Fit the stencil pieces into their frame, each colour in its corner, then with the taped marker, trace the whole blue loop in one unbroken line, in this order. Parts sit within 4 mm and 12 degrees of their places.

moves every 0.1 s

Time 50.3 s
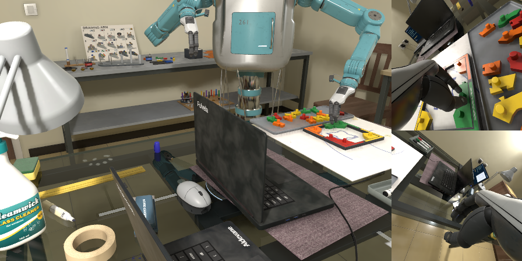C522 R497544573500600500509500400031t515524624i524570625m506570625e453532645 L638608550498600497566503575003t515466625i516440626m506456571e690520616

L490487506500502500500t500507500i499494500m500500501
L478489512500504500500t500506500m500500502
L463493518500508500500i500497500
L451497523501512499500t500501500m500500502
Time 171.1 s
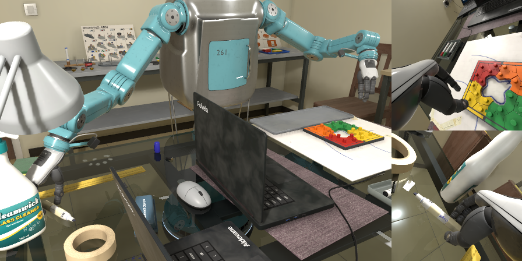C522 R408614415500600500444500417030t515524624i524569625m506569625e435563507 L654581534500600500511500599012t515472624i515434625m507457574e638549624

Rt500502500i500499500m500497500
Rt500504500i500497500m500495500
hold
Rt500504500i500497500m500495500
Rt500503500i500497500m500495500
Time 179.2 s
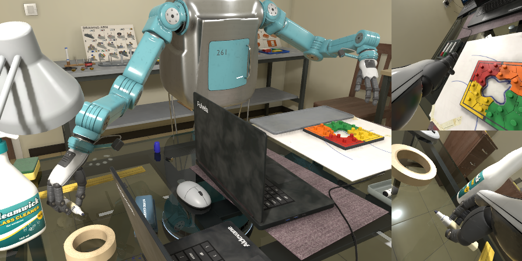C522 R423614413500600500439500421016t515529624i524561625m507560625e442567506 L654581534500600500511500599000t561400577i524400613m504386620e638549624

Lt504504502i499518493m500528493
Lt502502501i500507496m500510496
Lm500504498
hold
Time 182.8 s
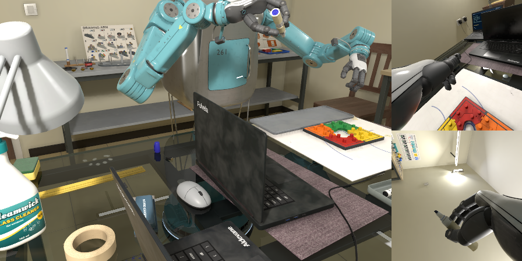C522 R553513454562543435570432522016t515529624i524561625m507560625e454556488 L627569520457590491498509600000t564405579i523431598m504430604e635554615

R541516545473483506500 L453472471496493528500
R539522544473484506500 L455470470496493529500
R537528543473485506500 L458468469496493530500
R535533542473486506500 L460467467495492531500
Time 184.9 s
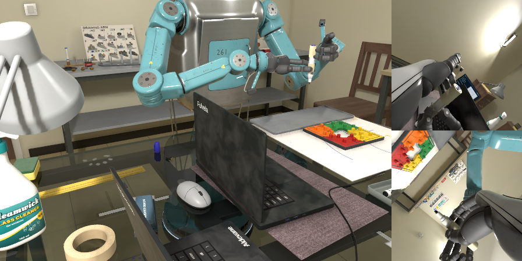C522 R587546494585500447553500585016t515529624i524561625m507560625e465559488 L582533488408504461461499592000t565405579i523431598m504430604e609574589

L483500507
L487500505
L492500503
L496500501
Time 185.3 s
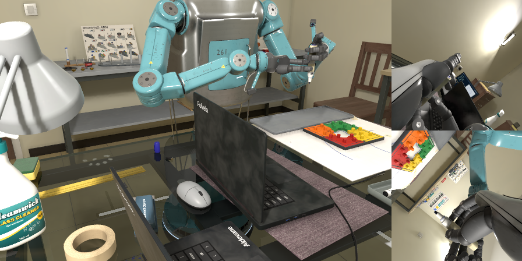C522 R587546494585500447553500585016t514529624i524561625m506560625e465559488 L575534491408504461461499592000t565405579i523431598m504430604e606576591

hold
hold
hold
Li499509491m501510490
hold
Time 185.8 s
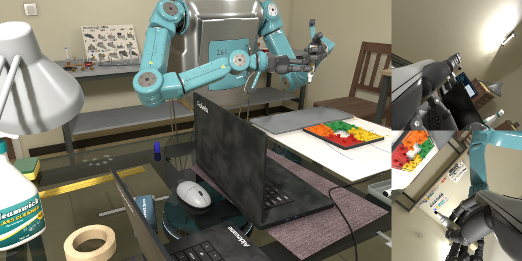C522 R587546494585500447553500585016t514529624i524561625m506560625e465559488 L574534491408504461461499592000t565405579i523434596m505433602e606576591

Li500509490m500509489
Li500507490m500507489
Li500506490m500506489
Li500506489m500507488
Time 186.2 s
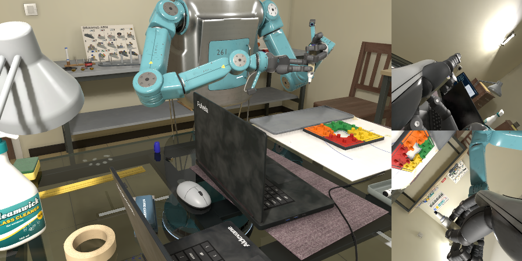C522 R587546495585500447553500585016t514529624i524561625m506560625e465559488 L574534491408504461461499592000t565405579i522445582m505444586e606576591

Li500506489m500507488
Rt502511497 Li500499502m500506488
Li500499500m500499500
Lt498499500i500500499m500500499
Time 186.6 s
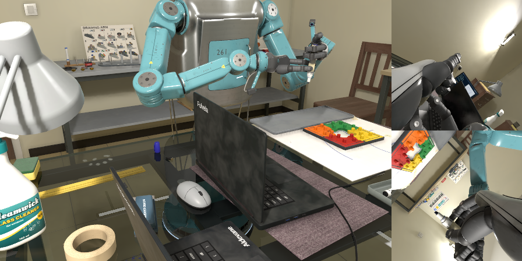C522 R587546495585500447553500585016t514529624i524560625m506561626e465559488 L574534491408504461461499592000t565405579i522448577m505451574e606576591

R500500500 Lt496498500i500501497m500500498
Lt495497499i500501496m500500496
Lt494497499i500501495m500500495
Lt495498499m500500495
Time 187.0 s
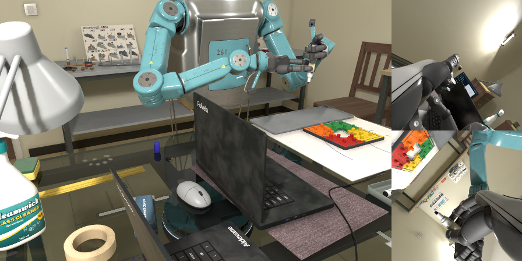C522 R587546495585500447553500585016t514529624i524560625m506561626e465559488 L574534491408504461461499592000t560402579i522449572m505451572e606576591

Lt496498499i501501495m500500495
Rt503510498m500492497 Lt497499499i501500495m500500495
Li500500495m500500495
Li500500495m500500495
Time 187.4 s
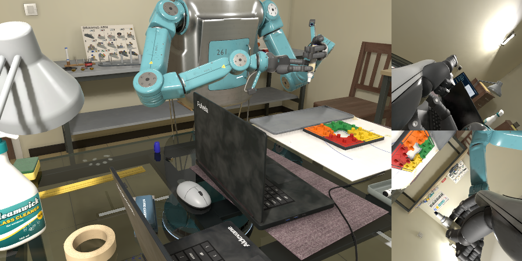C522 R587546495585500447553500585016t514530624i524561625m506562626e465559488 L574534491408504461461499592000t555400578i523451568m505453568e606576591

L501500501t499500500i500500495m500499495
Lm500499495
Rt503509498i499495498m499490495 Li500500495m500499495
Lm500499495
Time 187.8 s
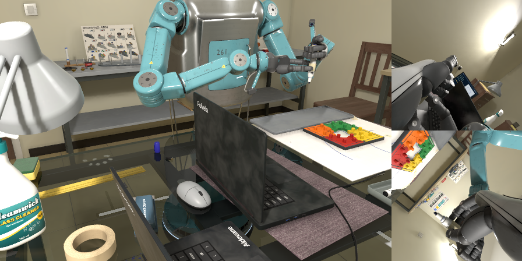C522 R587546495585500447553500585016t514531624i524562626m506563627e465559488 L574534491408503461461499592000t554400578i522453565m505454564e606576591

L501500500i500499495m500499495
L499500499i501499495m500499495
L498500499m500499495
L497501499i501499495m500499495
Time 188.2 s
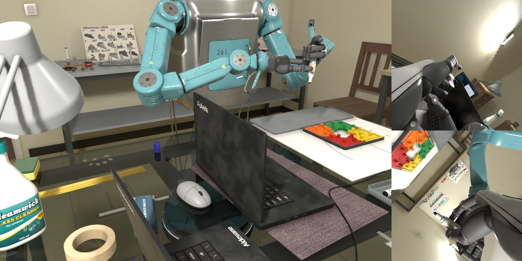C522 R587546495585500448552500585015t515531624i524561625m506562626e465559488 L574534490408503462461499592000t554400578i523455562m505455561e606576590

L497500499m500498495
L497500499m500498495
L497500499i500499495m500498495
hold
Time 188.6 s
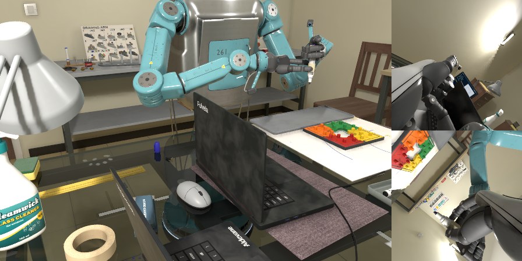C522 R587546495585500447553500585015t516531624i524561625m506561626e465559488 L572534490408504462461500592000t554400578i523455561m505456559e605576590

L499500500t501500500m500498495
Lt504501501i501498496
Lt507502502m501498495
Lt508503502
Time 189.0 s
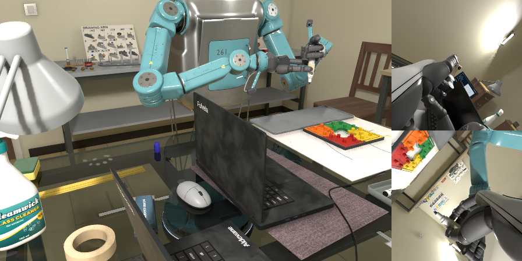C522 R587546495585500447553500585014t516531624i524560625m506560625e465559488 L572534490408504462462500592000t559402579i523457560m505457556e605576590

hold
hold
Rt500504499i499498499m500496498 Lt499500500
Rt499500500i500499500m500499500
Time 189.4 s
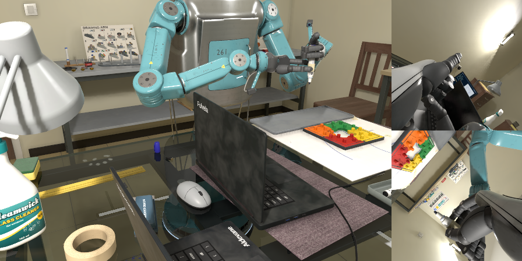C522 R587546495585500447553500585015t516531624i524561625m506561626e465559488 L572534490408504462462500592000t565405580i523457559m505457556e605576590

Rt500499500i500501500m500501500
Rt500498500i500502500m500502500
Rt500498500i500502500m500502500
Rt500497500i500503500m500502500
Rt500492500i500509500m500510499
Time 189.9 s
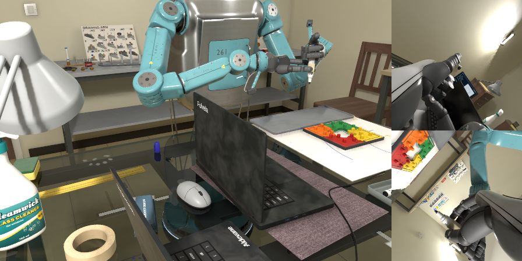C522 R587546494585500447553500585020t516529624i524563625m506564626e465559488 L572534490408504462462500592000t564405580i523457559m505458555e605576590

Rt500493500i500509500m500511499
Ri500506500m500507500
Rm500501500
hold
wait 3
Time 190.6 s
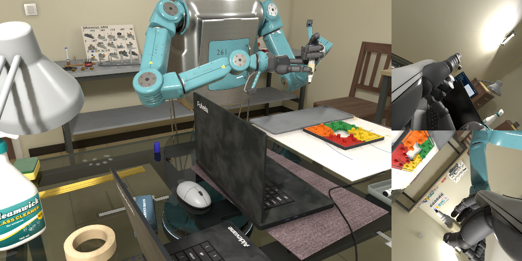C522 R587546494585500447553500585036t515521624i524572625m506572625e465559488 L572534490408504461461499592000t564405580i523457559m505458555e605576590

R495500504t500498500i500502500m500502500
R488501508e490509509
R480505516502500500500e483514516
R477511524505500499500e479518523 L500501501
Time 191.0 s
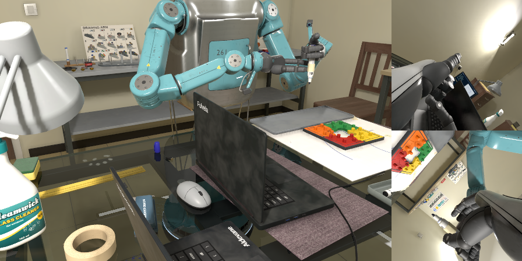C522 R582547498585501448552499585039t515520624i524574625m506574625e461562491 L572534490408504461461499592000t564405580i523457559m505458555e605576590

R483519527509500499500 L505505504500499500500
R491524526512500499500 L511511508500497500500
R497521520511500499500 L521522515500495500500
R499514513507500499500 L529532522500493501500
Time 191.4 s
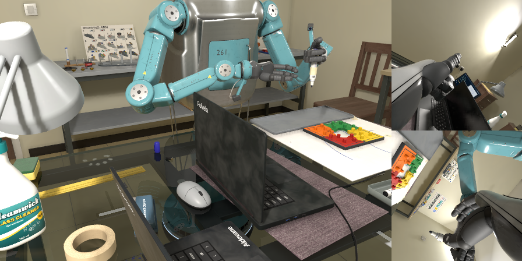C522 R577555507585507448552487584039t515520624i524574625m506574625e455571503 L575537492409504459459500591000t565405580i523457559m505458555e605578596

L535538527500491501500
R500502502 L538540529500491500500e494506550
L539541530500491500500
L539541530500491501500
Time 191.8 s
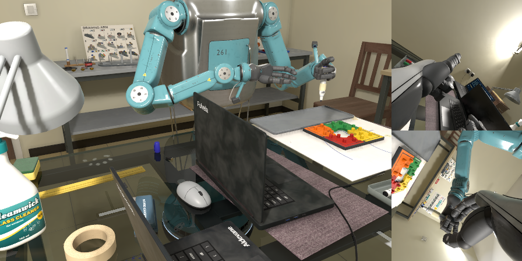C522 R577557510585508448552484584039t515520624i524574625m506574625e455572505 L590553503415503448448499585000t565405580i523457559m505458555e603580617

L538541531500491501500
L538541531500491500500
L537541530500491500500
L533539527499492501500
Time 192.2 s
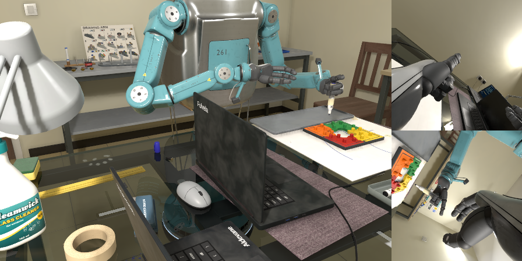C522 R577557510585508448552484584039t515520624i524574625m506574625e455572505 L609572518424502435435499576000t565405580i523457559m505458555e597580631

L523535519499494501500
L512530510500497500500
L505524503
L501517501
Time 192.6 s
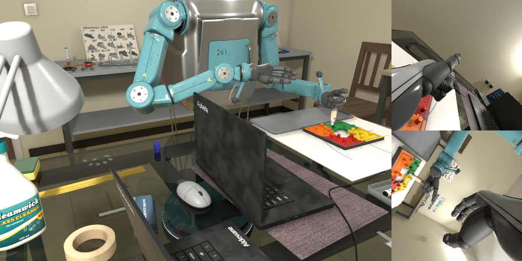C522 R577557510585508448552484584039t515520624i524574625m506574625e455572505 L616585523428501431431499572000t565405580i523457559m505458555e591582631

L500509500
hold
hold
hold
hold
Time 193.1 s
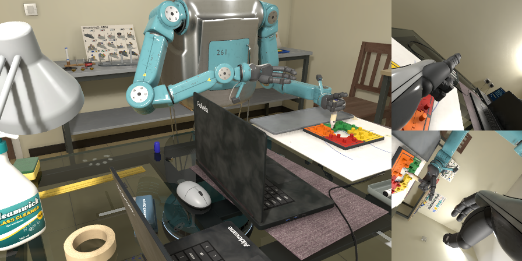C522 R577557510585508448552484584039t515520624i524574625m506574625e455572505 L616587523428501431431499572000t565405580i523457559m505458555e590582630

L499503500
L499506500
L499507500
L500506500
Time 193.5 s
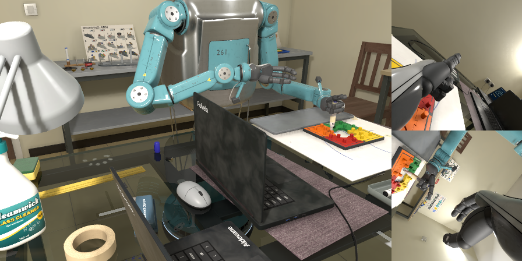C522 R577557510585508448552484584039t515520624i524574625m506574625e455572505 L615590523428501431431499572000t565405580i523457559m505458555e589583630

L500506500
L500505500
L500504500
L500503500
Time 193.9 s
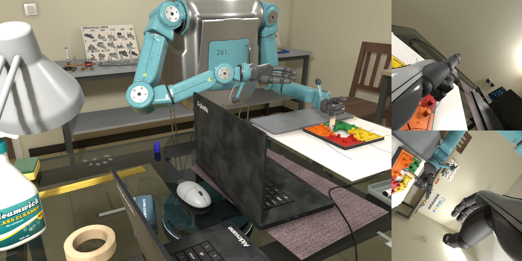C522 R577557510585508448552484584039t515520624i524574625m506574625e455572505 L615591523427501431431499573000t565405580i523457559m505458555e589583629

hold
hold
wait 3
L498501501
L494501502
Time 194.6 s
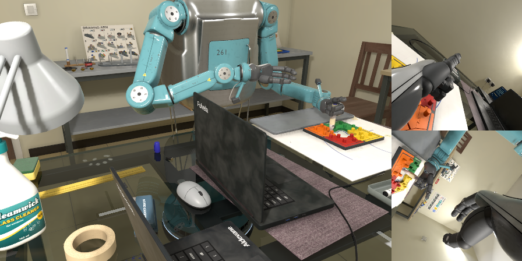C522 R577557510585508448552484584039t515520624i524574625m506574625e455572505 L615592523428502431431499572000t565405580i523457559m505458555e589583629

L493501500
L495501497
L499501495
L502500494
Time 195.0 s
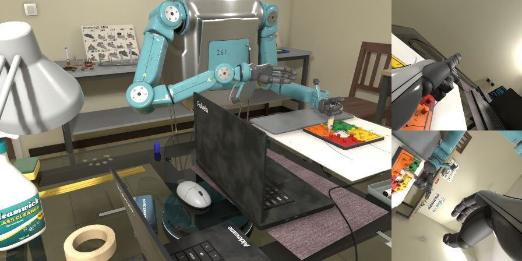C522 R577557510585508448552484584039t515520624i524574625m506574625e455572505 L614592522428502431431499572000t565405580i523457559m505458555e588583629

L504500494
L504501495
L504501495
L505501496
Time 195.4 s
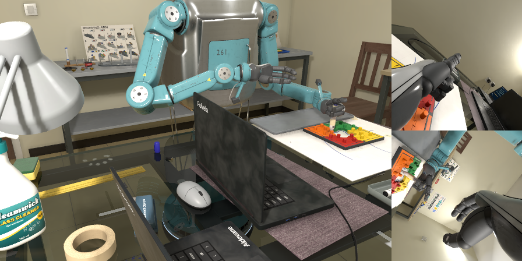C522 R577557510585508448552484584039t515520624i524574625m506574625e455572505 L615592520428502431431499572000t565405580i523457559m505458555e590583627

L505501496
L505500496
L505501496
L505501496
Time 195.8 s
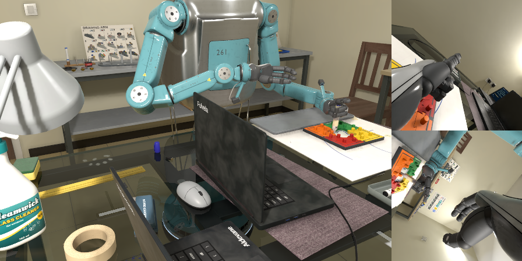C522 R577557510585508448552484584039t515520624i524574625m506574625e455572505 L617592519428502431431499572000t565405580i523457559m505458555e591583625

L504500496
L503500495
L501501494
L499501493
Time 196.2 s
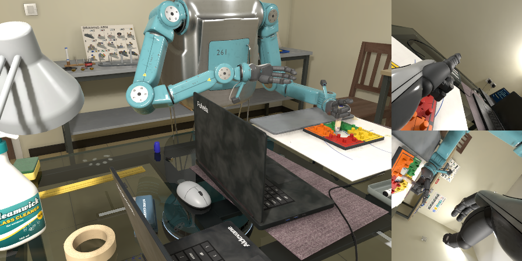C522 R577557510585508448552484584039t515520624i524574625m506574625e455572505 L618592517428502431431499572000t565405580i523457559m505458555e592583623

L498501493
L498501494
L499501494
L499501495
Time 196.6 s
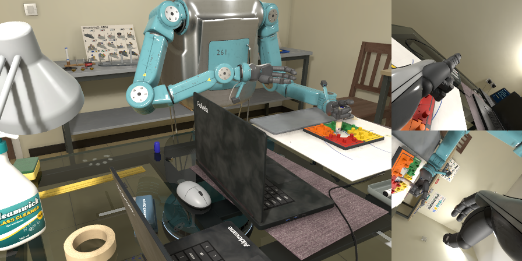C522 R577557510585508448552484584039t515520624i524574625m506574625e455572505 L618592514428502431431499572000t565405580i523457559m505458555e593584621

L499501495
L500501494
L501501494
L502500494
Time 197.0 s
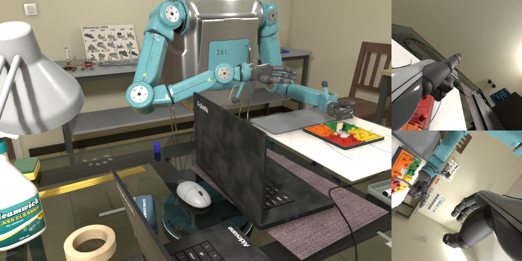C522 R577557510585508448552484584039t515520624i524574625m506574625e455572505 L618592512428502431431499572000t565405580i523457559m505458555e593584619

L503500495
L504501495
L504501496
L504501496
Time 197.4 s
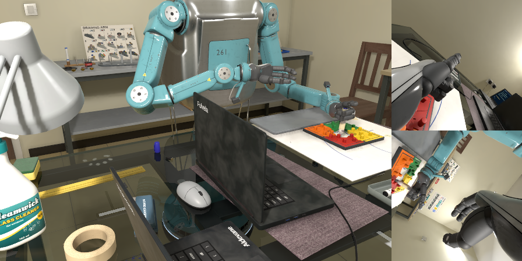C522 R577557510585508448552484584039t515520624i524574625m506574625e455572505 L619592510428502431431499572000t565405580i523457559m505458555e594584617

L505501497
L506501497
L506501498
L507501499
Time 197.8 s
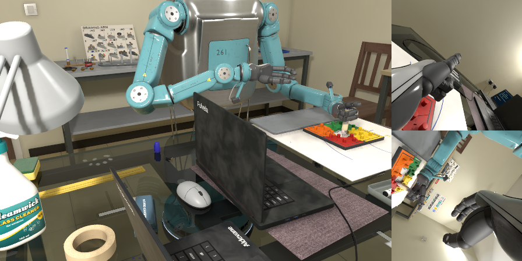C522 R577557510585508448552484584039t515520624i524574625m506574625e455572505 L622592508428502431431499572000t565405580i523457559m505458555e596583615

L507501501
L507501503
L506501505
L505501506
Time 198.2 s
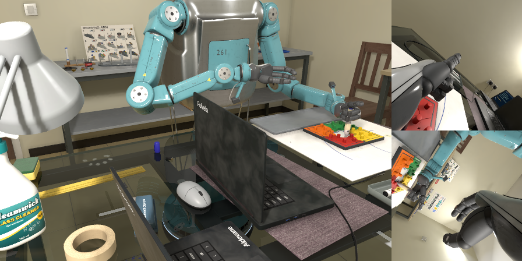C522 R577557510585508448552484584039t515520624i524574625m506574625e455572505 L624592509428502431431499572000t565405580i523457559m505458555e597583615

L504501506
L503501506
L503501505
hold
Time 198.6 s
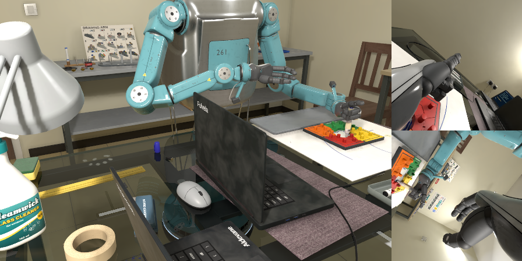C522 R577557510585508448552484584039t515520624i524574625m506574625e455572505 L625592511427502431431499573000t565405580i523457559m505458555e597583616

hold
hold
L501501501
L502501503
L504501504
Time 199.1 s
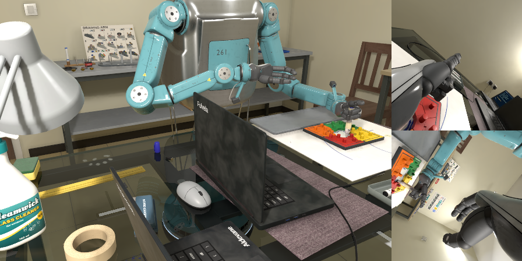C522 R577557510585508448552484584039t515520624i524574625m506574625e455572505 L626592512427502431431499573000t565405580i523457559m505458555e598583616

L505501504
L506501503
L507501502
L507501500
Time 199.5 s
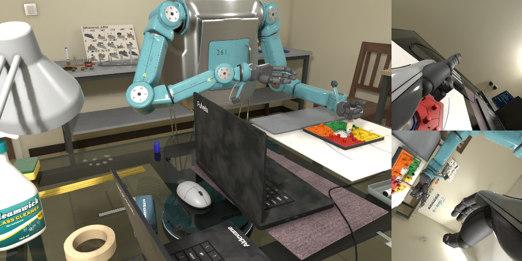C522 R577557510585508448552484584039t515520624i524574625m506574625e455572505 L628592513427502431431499573000t565405580i523457559m505458555e599582616

L506500499
L506501499
L507501500
L507501500
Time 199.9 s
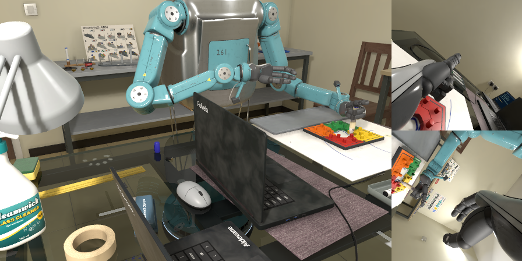C522 R577557510585508448552484584039t515520624i524574625m506574625e455572505 L631592513428502431431499572000t565405580i523457559m505458555e600582615

L506501500
L506500501
L506501502
L506501502
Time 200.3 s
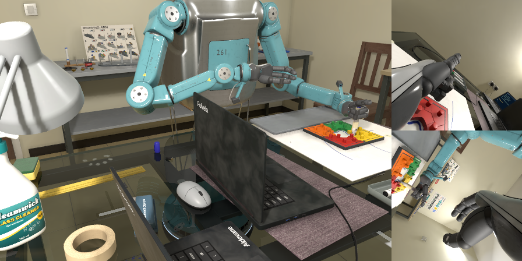C522 R577557510585508448552484584039t515520624i524574625m506574625e455572505 L633592513428502431431499572000t565405580i523457559m505458555e602581614

L506501503
L505501505
L505501506
L504500506
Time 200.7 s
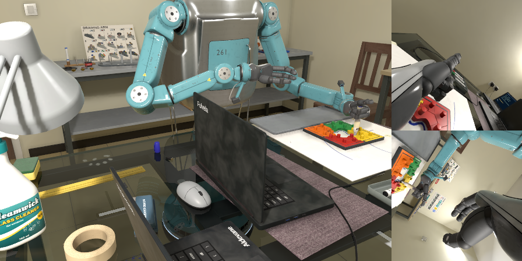C522 R577557510585508448552484584039t515520624i524574625m506574625e455572505 L635592515428502431431499572000t565405580i523457559m505458555e603581615

L503500506
L502501506
L501501506
L500501506
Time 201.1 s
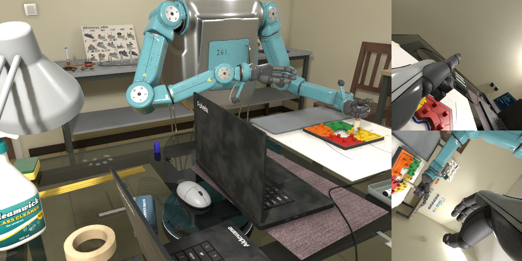C522 R577557510585508448552484584039t515520624i524574625m506574625e455572505 L636592517428502431431499572000t565405580i523457559m505458555e603581616

L497501506
L496501505
L495501504
L495501504
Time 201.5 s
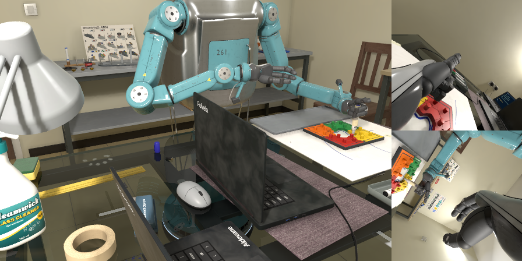C522 R577557510585508448552484584039t515520624i524574625m506574625e455572505 L635592519428502431431499572000t565405580i523457559m505458555e602581618

L494501504
L494501503
L494501503
L495501503
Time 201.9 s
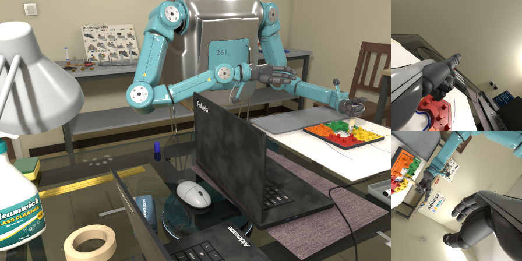C522 R577557510585508448552484584039t515520624i524574625m506574625e455572505 L632592521428502431431499573000t565405580i523457559m505458555e600581620

L495501504
L496501505
L498501506
L499501507
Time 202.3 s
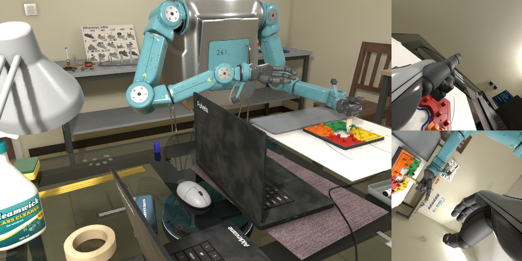C522 R577557510585508448552484584039t515520624i524574625m506574625e455572505 L631592522428502431431499572000t565405580i523457559m505458555e599582623

L500501507
L501501507
L501501506
L501501506
